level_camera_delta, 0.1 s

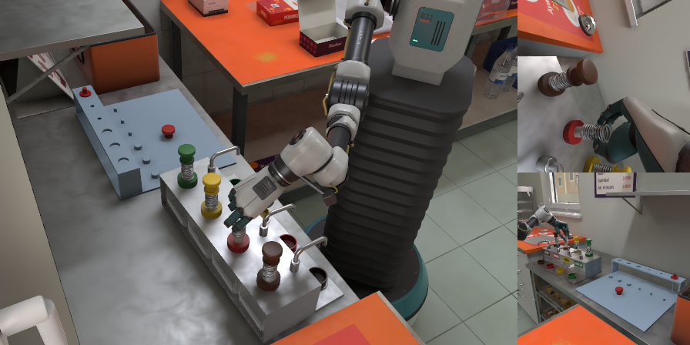R 16 832 776, -38 88 29, -63 -2 -78, 25, tips 16 27 124, 24 67 126, 6 65 125, -10 43 56, -22 42 51. Base. Camera 1834, 5 67 74, 100 -7 0

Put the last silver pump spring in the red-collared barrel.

R500506501500500500484t501509498i499495499m500497499r500500500l501499501 B500500500
